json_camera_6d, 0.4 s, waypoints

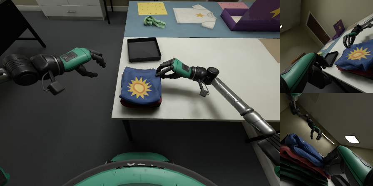R 93 -88 569, -79 16 59, -57 -55 -61, 2, tips 16 37 126, 23 54 127, 3 54 127, -13 47 122, -28 48 109. L -165 -94 472, 29 20 93, -59 80 1, 31, tips 15 -24 124, 21 -70 125, 4 -70 125, -12 -70 121, -28 -72 109. Base. Head 0 51. Camera 1297, 0 -54 -84
{"right": {"position": [0.093, -0.088, 0.569], "rotation": [-0.221, 0.819, -0.529, -0.566, -0.549, -0.614], "gripper": 0.002, "thumb": [0.016, 0.037, 0.126], "index": [0.023, 0.054, 0.127], "middle": [0.003, 0.054, 0.127], "ring": [-0.013, 0.047, 0.122], "little": [-0.028, 0.048, 0.109]}, "left": {"position": [-0.165, -0.094, 0.472], "rotation": [0.748, 0.559, -0.357, -0.594, 0.804, 0.013], "gripper": 0.031, "thumb": [0.015, -0.024, 0.124], "index": [0.021, -0.070, 0.125], "middle": [0.004, -0.070, 0.125], "ring": [-0.012, -0.070, 0.121], "little": [-0.028, -0.072, 0.109]}, "base": [0.000, 0.000, 0.000], "head": [0.001, 0.892]}

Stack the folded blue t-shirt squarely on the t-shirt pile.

{"right": {"position": [0.090, -0.095, 0.575], "rotation": [-0.182, 0.826, -0.534, -0.571, -0.531, -0.626], "gripper": 0.000, "thumb": [0.019, 0.072, 0.108], "index": [0.019, 0.032, 0.117], "middle": [0.005, 0.042, 0.120], "ring": [-0.013, 0.047, 0.122], "little": [-0.028, 0.049, 0.109]}, "left": {"position": [-0.165, -0.094, 0.472], "rotation": [0.748, 0.559, -0.358, -0.594, 0.804, 0.013], "gripper": 0.031, "thumb": [0.015, -0.023, 0.124], "index": [0.021, -0.070, 0.125], "middle": [0.004, -0.070, 0.125], "ring": [-0.012, -0.070, 0.121], "little": [-0.028, -0.072, 0.109]}, "base": [0.000, 0.000, 0.000], "head": [0.001, 0.891]}
